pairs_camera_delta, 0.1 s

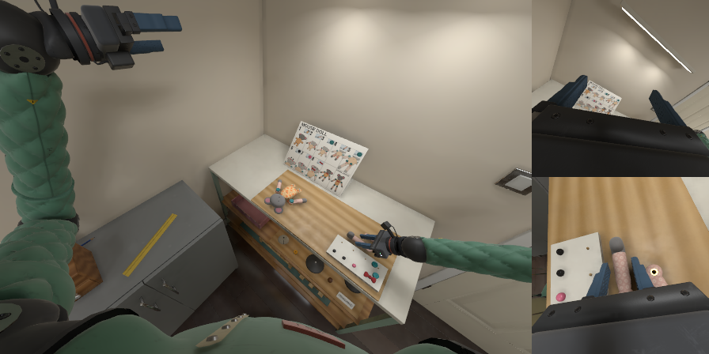R 431 287 804, -49 16 86, 70 -52 50, 38. L -207 -286 360, 70 -46 55, 68 19 -70, 110. Base. Camera 1618, 0 -69 -72

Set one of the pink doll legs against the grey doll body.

R: position x=+0 y=+7 z=+8 rotation rx=+0.2 ry=+0.0 rz=+0.0 | L: position x=+0 y=+0 z=-1 rotation rx=+0.1 ry=+0.0 rz=+0.0 | base forward=+0 left=+0 turn_left=+0.0
